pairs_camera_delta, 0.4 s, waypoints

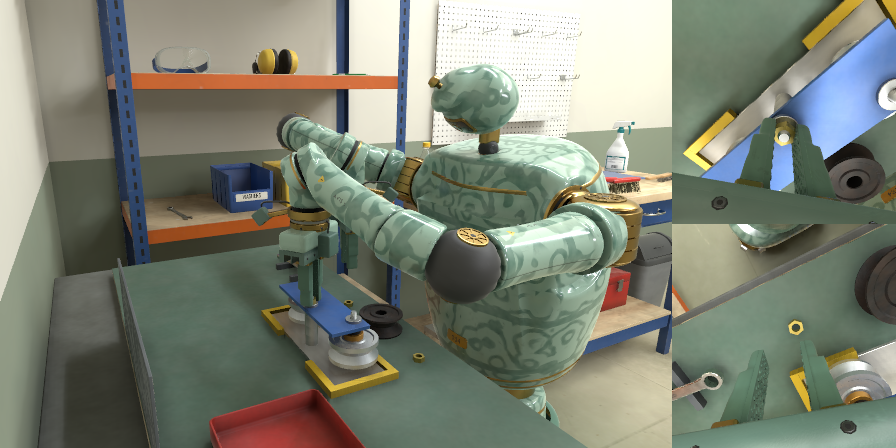R 27 72 1011, 2 97 26, 27 25 -93, 29. L -42 120 835, 0 97 26, 48 -23 85, 16. Base. Camera 446, 0 -97 -26

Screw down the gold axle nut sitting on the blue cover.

R: position x=+0 y=+0 z=+0 | L: position x=+1 y=+0 z=+1 rotation rx=+0.4 ry=+35.6 rz=+9.3 grip=-16 | base forward=+0 left=+0 turn_left=+0.0
